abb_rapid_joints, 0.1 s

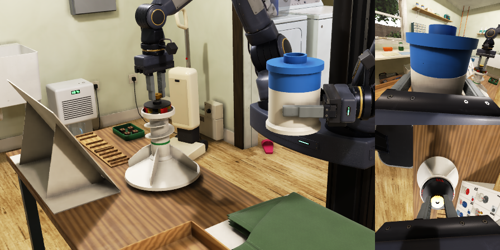R joints -24 28 -28 91 -8 63 -99, 487 -228 1009, 0 0 -100, 98 20 0, 27. L joints 35 17 -6 121 88 76 29, 461 269 1091, 73 -68 0, -68 -73 0, 98. Torso joints 522. Base. Camera 1086 877 1356, -50 -80 -34, -83 55 -5
T_ROB_R: MoveAbsJ [-23.9,28.4,-27.8,91.2,-7.9,63.1,-98.9], vmax, fine, tool0;
T_ROB_R: g_MoveTo 26.9;
T_ROB_L: MoveAbsJ [34.8,16.9,-6.1,120.7,87.8,75.8,28.8], vmax, fine, tool0;
T_ROB_L: g_MoveTo 97.8;
Set_torso [521.9];
Set_base [0.0,0.0,0.0];

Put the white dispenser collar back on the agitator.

T_ROB_R: MoveAbsJ [-28.1,29.8,-34.1,91.3,-4.2,62.6,-73.9], vmax, fine, tool0;
T_ROB_R: g_MoveTo 0.0;
T_ROB_L: g_MoveTo 88.0;
Set_base [0.1,0.1,0.0];
